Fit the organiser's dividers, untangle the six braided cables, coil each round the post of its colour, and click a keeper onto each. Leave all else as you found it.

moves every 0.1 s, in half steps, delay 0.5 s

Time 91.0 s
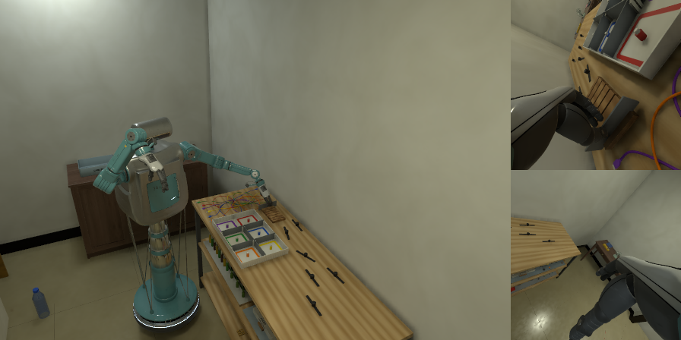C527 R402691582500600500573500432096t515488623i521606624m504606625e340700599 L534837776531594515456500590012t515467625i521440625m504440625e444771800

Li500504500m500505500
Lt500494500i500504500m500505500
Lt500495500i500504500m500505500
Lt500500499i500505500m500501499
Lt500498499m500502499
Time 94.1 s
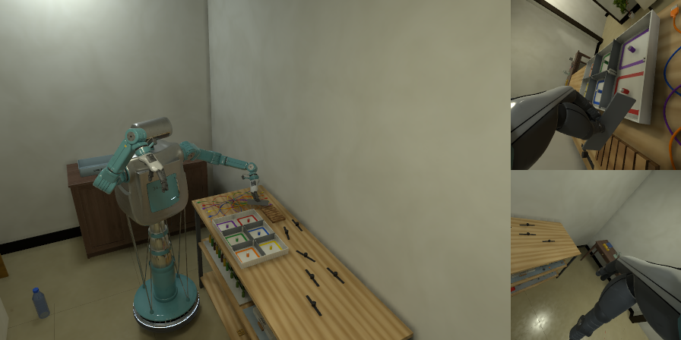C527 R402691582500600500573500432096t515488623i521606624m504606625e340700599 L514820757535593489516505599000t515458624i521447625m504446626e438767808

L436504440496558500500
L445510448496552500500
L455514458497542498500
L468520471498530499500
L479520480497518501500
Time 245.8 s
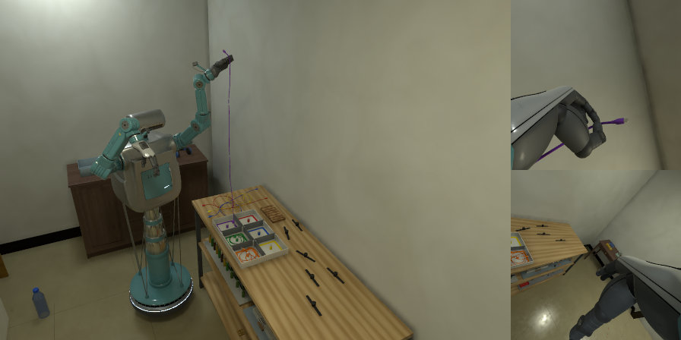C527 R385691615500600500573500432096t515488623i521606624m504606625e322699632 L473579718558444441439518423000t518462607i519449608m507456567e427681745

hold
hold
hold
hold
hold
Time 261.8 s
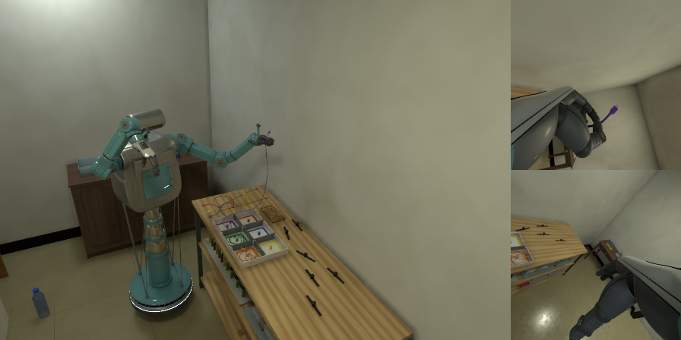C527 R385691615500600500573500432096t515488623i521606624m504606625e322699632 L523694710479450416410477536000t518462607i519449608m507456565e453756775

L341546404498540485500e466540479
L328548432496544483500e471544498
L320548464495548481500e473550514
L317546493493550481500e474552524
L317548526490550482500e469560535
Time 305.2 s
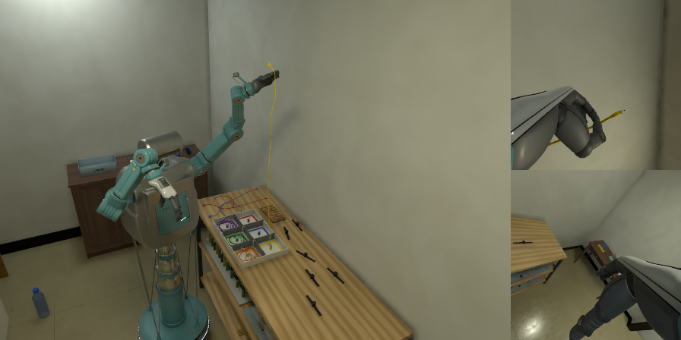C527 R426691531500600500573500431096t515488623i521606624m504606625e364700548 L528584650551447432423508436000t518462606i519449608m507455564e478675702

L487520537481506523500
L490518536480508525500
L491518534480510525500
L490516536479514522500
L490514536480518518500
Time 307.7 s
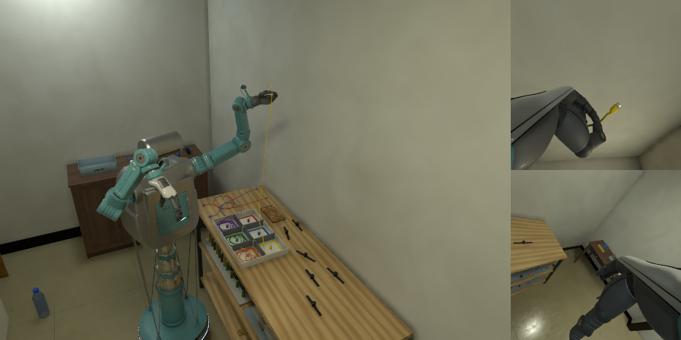C527 R426691531500600500573500431096t515488623i521606624m504606625e364700548 L530619696542440432409471469000t518462606i519449608m507455564e488710742

L623548418521492489500
L615546393520502482500
L595544361519514477500
L568542335520520472500e539526379
L529542316517526468500e539552357
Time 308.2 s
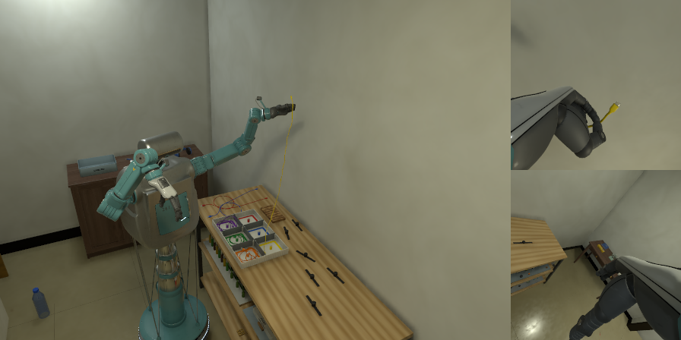C527 R426691531500600500573500431096t515488623i521606624m504606625e364700548 L559636695561451438422477441000t518462606i519449608m507455564e489714741

L493550305511528467500e522574347
L444552308505526468500e504590359
L399552316501522468500
L348546343496518472500
L313546376491510476500
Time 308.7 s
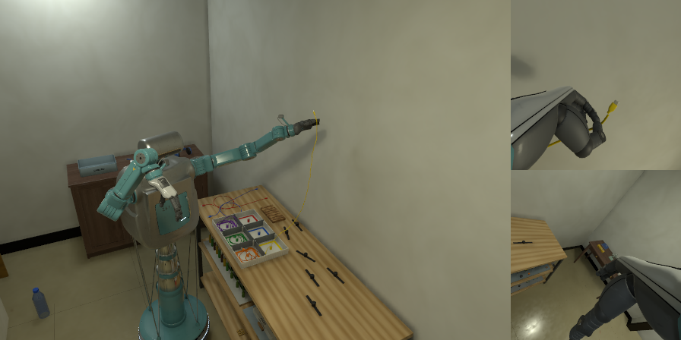C527 R426691531500600500573500431096t515488623i521606624m504606625e364700548 L586647666550454427418502443000t518462606i519449608m507455564e498716720

L305538424486498480500e437628415
L318532463482488487500e426612422
L363522491478478494500e426582426
L411512504477472500500e430550431
L456504503484480499500e456522454
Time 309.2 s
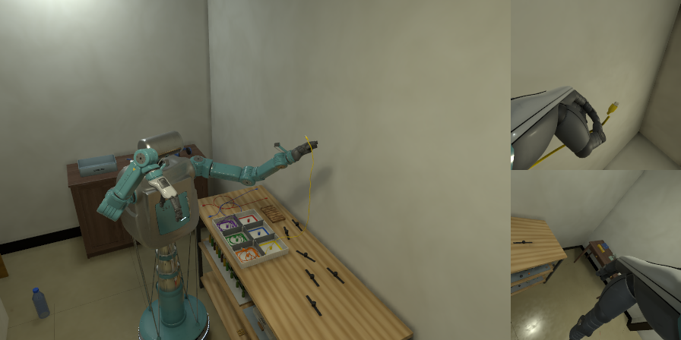C527 R426691531500600500573500431096t515488623i521606624m504606625e364700548 L568660617520450416412529462000t518462606i519449608m507455564e499740685

L483498501e483506482
L497498501498498499500e499500497
hold
hold
hold
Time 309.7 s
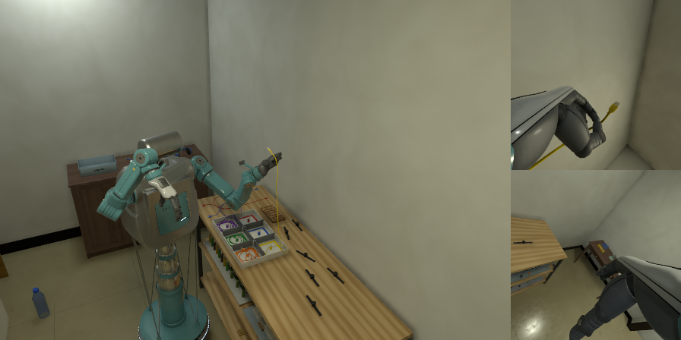C527 R426691531500600500573500431096t515488623i521606624m504606625e364700548 L529668607525436427421530447000t518462606i519449608m507455564e482765666

hold
hold
hold
hold
hold
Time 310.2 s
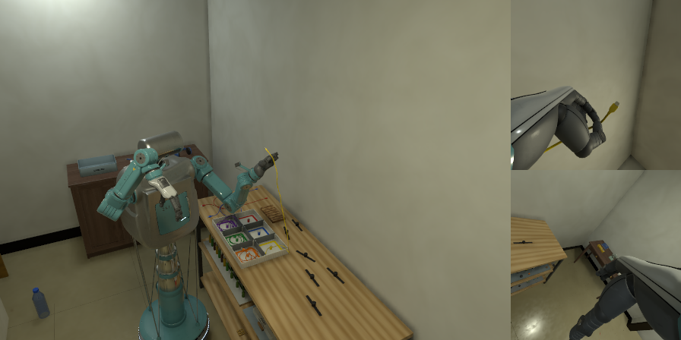C527 R426691531500600500573500431096t515488623i521606624m504606625e364700548 L527667607528434430423529443000t518462606i519449608m507455564e480766663

hold
hold
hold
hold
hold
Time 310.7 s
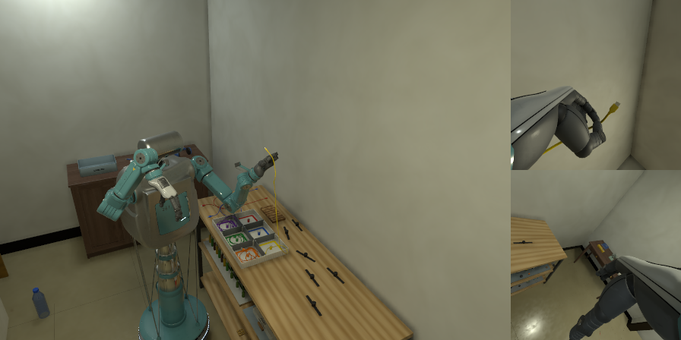C527 R426691531500600500573500431096t515488623i521606624m504606625e364700548 L527667607527434430423529443000t518462606i519449608m507455564e480766663

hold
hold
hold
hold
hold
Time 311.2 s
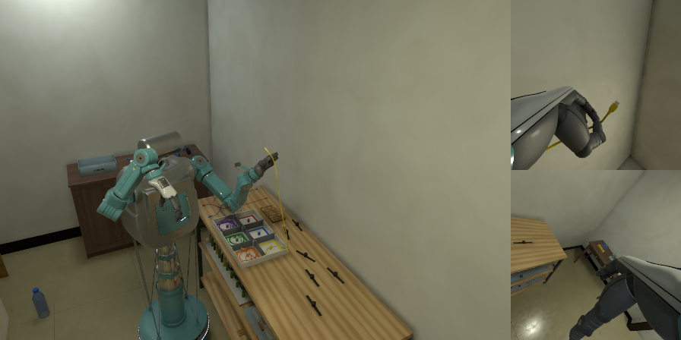C527 R426691531500600500573500431096t515488623i521606624m504606625e364700548 L527667607527434430423529443000t518462606i519449608m507455564e480766663

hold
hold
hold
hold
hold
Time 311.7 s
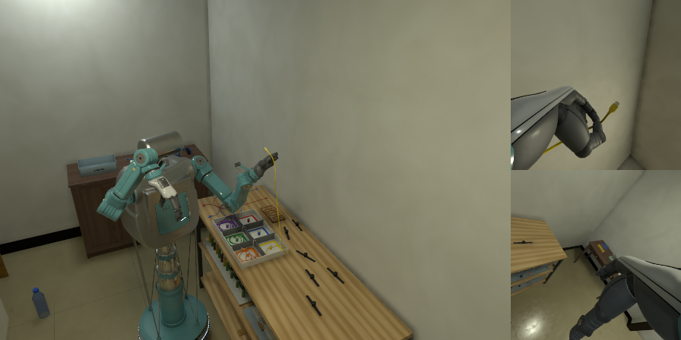C527 R426691531500600500573500431096t515488623i521606624m504606625e364700548 L527667607527434430423529443000t518462606i519449608m507455564e480766663

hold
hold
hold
L470506507495490504500
L436510520491476511500e468518476
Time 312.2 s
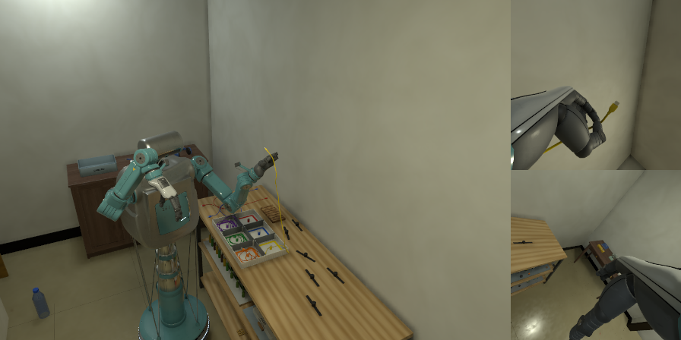C527 R426691531500600500573500431096t515488623i521606624m504606625e364700548 L527667607527434430423529443000t518462606i519449608m507455564e480766663

L389518542484462518500e448524463
L357522572476450523500e445516459
L346528612471440524500e461506469
L356530653468434522500e488492481
L374534686462430519500e513478494
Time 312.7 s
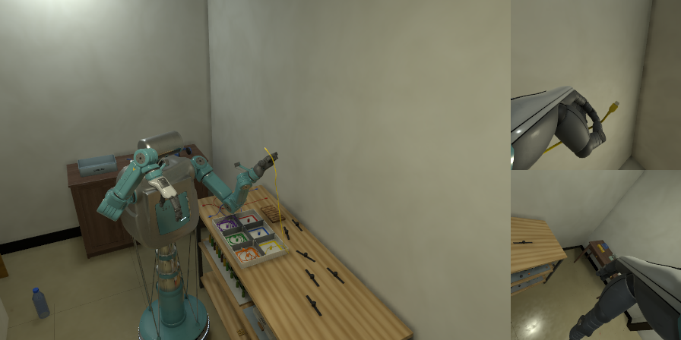C527 R426691531500600500573500431096t515488623i521606624m504606625e364700548 L525668608530433432424527441000t518462606i519449608m507455564e479767662

L415540722455420517500e536480515
L460544745451412515500e552490546
L514546734453416511500
L551544707461424506500e564516605
L586546682470432507500
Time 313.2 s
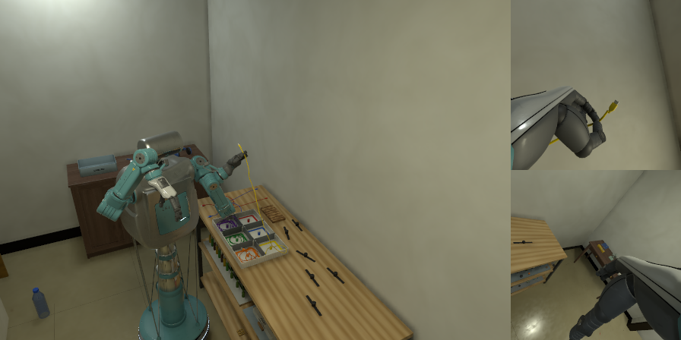C527 R426691531500600500573500431096t515488623i521606624m504606625e364700548 L492674631565432468456501410000t518462606i519449608m507455564e469770655

L612546661477442511500e534530617
L634548634484458518500e512526587
L648550607490474524500e505518564
L659548577497490531500
L668548552501502536500
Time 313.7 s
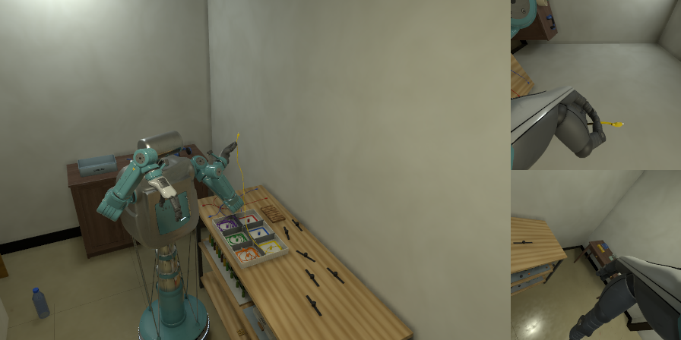C527 R426691531500600500573500432096t515488623i521606624m504606625e364700548 L485685690569441542523463410000t518462606i519449608m507455564e481769669

L674550522505516541500
L677550498510528541500
L678548466515540540500
L677548437521548539500
L667548401524556534500
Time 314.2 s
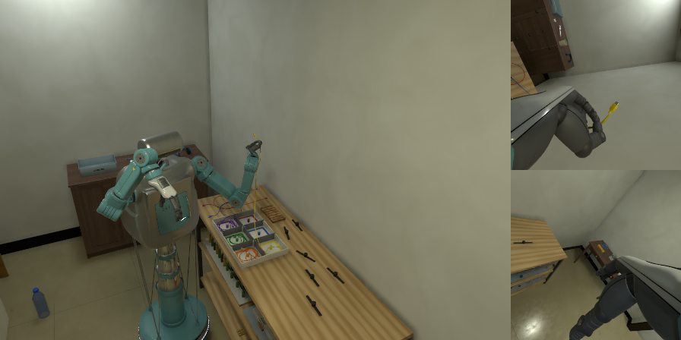C527 R426691531500600500573500431096t515488623i521606624m504606625e364700548 L518698724558458569557461428000t518462606i519449608m507455564e486775692

L655548370525562527500
L629548335527566521500
L602548307527568514500
L560548284526568507500
L520548268525566501500
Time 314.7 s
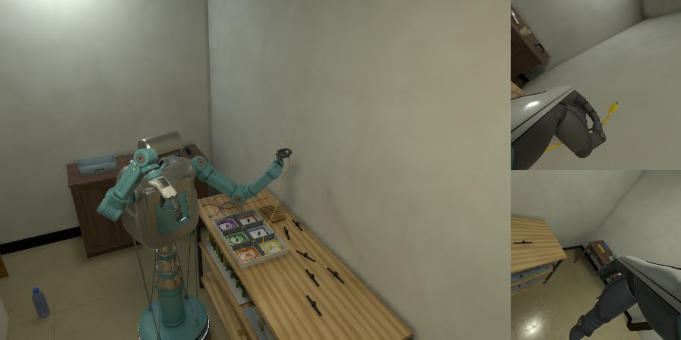C527 R426691531500600500573500431096t515488623i521606624m504606625e364700548 L564711720584476548547489412000t518462606i519449608m507455564e489771693

L468548266522562495500e474522463
L423548274519556488500
L373550298514548485500
L335548326510540480500
L300548370506526478500e428576503
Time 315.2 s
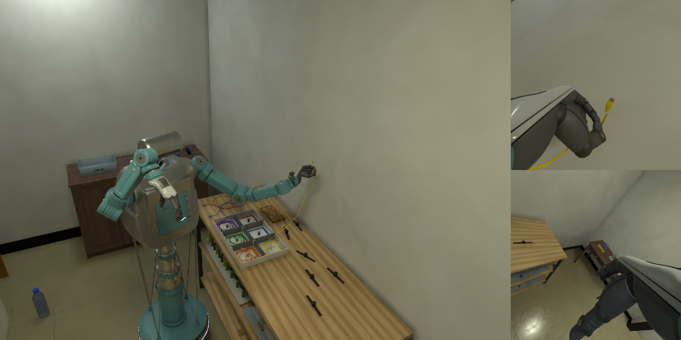C527 R426691531500600500573500431096t515488623i521606624m504606625e364700548 L595723676599486492494515401000t518462606i519449608m507455564e490766685

L277546412504514474500e436570524
L264548468501502475500e443566547
L260550519500494474500e434568558
L282548572499484476500e423568575
L308544614498476480500
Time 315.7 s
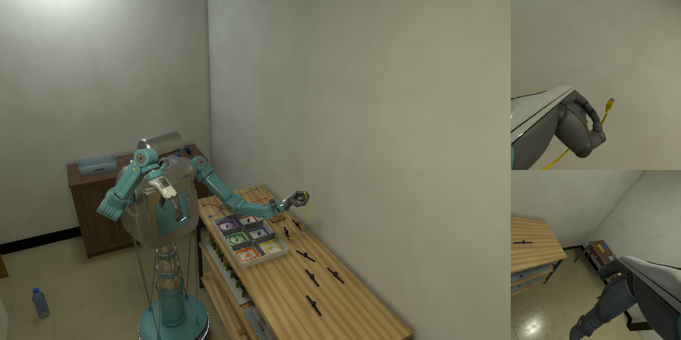C527 R426691531500600500573500431096t515488623i521606624m504606625e364700548 L572735620583481448456533417000t518462606i519449608m507455564e478777675

L341544651499468483500e413552611
L374546686499460486500e419534636
L417548712498454492500
L461546725497448498500
L506544720495446504500e443472643
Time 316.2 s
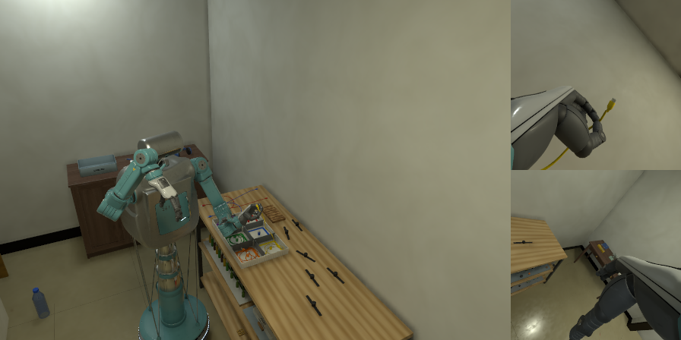C527 R426691531500600500573500431096t515488623i521606624m504606625e364700548 L508747617578464449466544417000t518462606i519449608m507455564e456798691

L547542710491444511500e433468613
L582542691488444516500e456470579
L616538667484446518500e466492521
L646538644480450521500e478522459
L676542615474454524500e538532420
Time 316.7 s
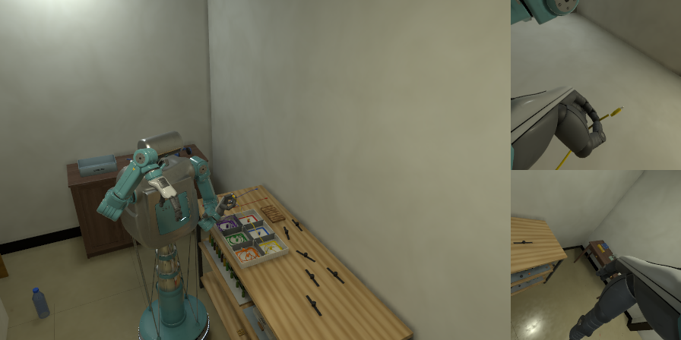C527 R426691531500600500573500432096t515488623i521606624m504606625e364700548 L485758663588459476497545411000t518462606i519449608m507455564e441801722

L691544580468462525500e605520405
L685538539466472524500
L651530511469482521500
L583514499480492514500
L529504499
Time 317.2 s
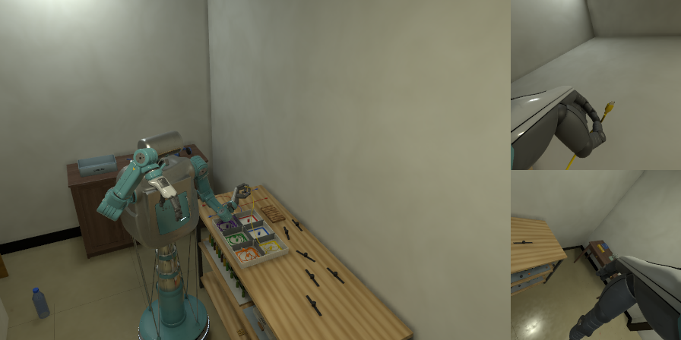C527 R426691531500600500573500431096t515488623i521606624m504606625e364700548 L511770714593474527535536414000t518462606i519449608m507455564e433799731

hold
hold
L502500501500500500500
hold
hold
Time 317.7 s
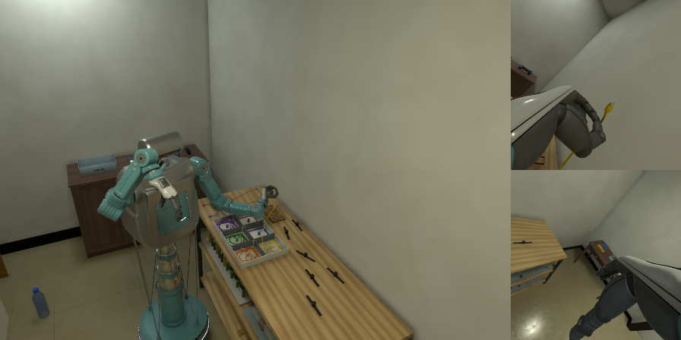C527 R427692531500600500573500431096t515488623i521606624m504606625e364700548 L546778722588495547547523415000t518462606i519449608m507455564e455798714

hold
L503500499497500501500
L520504494488504504500
L535506489477508507500
L529504492482508506500
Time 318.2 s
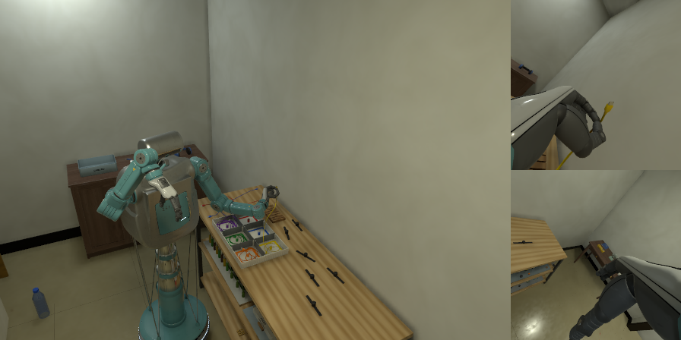C527 R426691531500600500573500431096t515488623i521606624m504606625e364700548 L546778722588496547546523414000t518462606i519449608m507455564e455798714

hold
hold
hold
hold
hold
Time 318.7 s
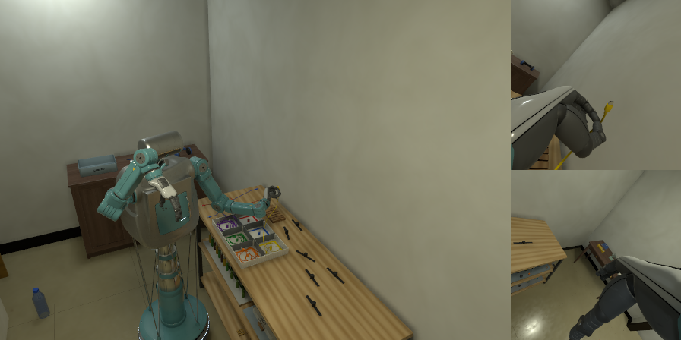C527 R426691531500600500573500431096t515488623i521606624m504606625e364700548 L550779721590502544544517412000t518462606i519449608m507455564e457798711

hold
hold
hold
hold
hold
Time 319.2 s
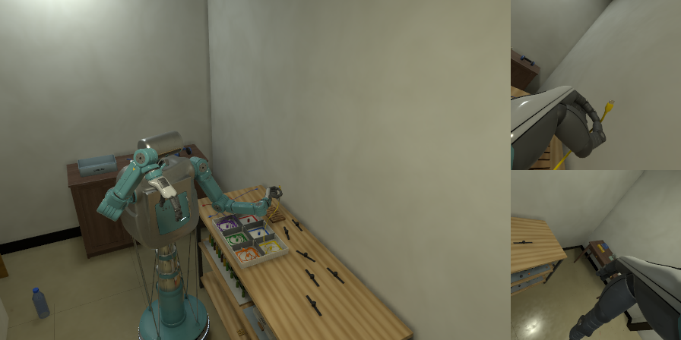C527 R426691531500600500573500431096t515488623i521606624m504606625e364700548 L551779721590504543542515410000t518462606i519449608m507455564e458798711

hold
L519504493487516502500
L544510482477532502500
L577518458475546503500
L605528428475554503500e536482499
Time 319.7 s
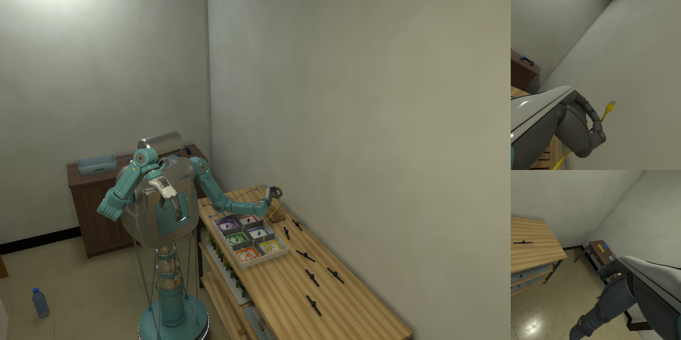C527 R426691531500600500573500431096t515488623i521606624m504606625e364700548 L551779721590504543542515410000t518462606i519449608m507455564e458798711

L620536386474562505500e550474479
L616542346472564507500e555470456
L586546314470564510500e547474439
L551546294468564513500e527482422
L503544286468560518500e499494415
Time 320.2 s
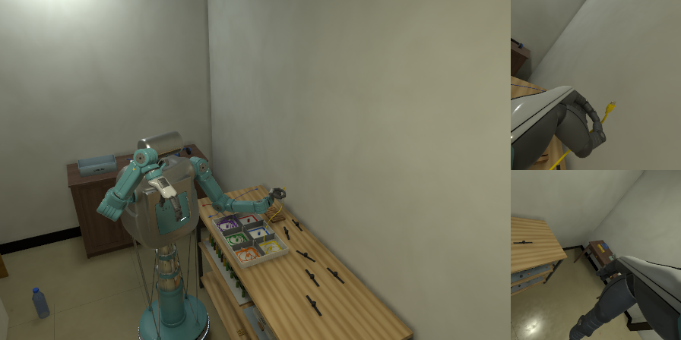C527 R426691531500600500573500431096t515488623i521606624m504606625e364700548 L563782714598510519519502402000t518462607i519449608m507455564e461796711

L458542286471554520500e480502422
L408542302475546525500e463516449
L369544331480538528500e445528471
L338546377487532532500e424542493
L322544423492526535500e409546510
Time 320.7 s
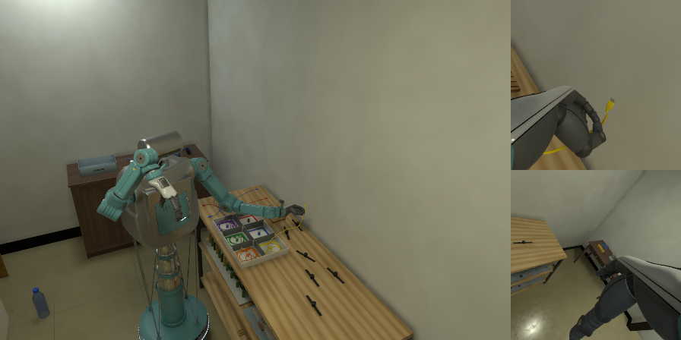C527 R426691531500600500573500431096t515488623i521606624m504606625e364700548 L586793669592514462466475409000t518462607i519449608m507455564e470791695

L323544475499522539500e419542544
L333544519507518542500e445530579
L350546565517516541500e466518606
L367546599527516540500e467510611
L392544638538522533500e469498627
